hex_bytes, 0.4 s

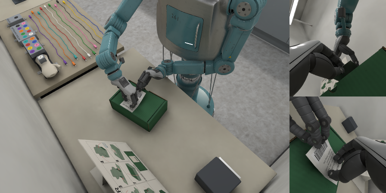R -133 805 555, -7 99 -14, 74 -4 -67, 29, tips 15 25 124, 21 68 125, 4 69 125. L -86 792 616, -57 32 -75, 19 95 25, 0, tips 15 -42 123, 21 -53 125, 5 -54 125. Base. Camera 1700, -6 81 58, 100 8 0

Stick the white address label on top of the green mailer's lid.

800800800800800800CAB7F78007FE7FF7FB8038007F37FA7FE82C7FB80F7FF801FE6800800800800800800800800800800800800
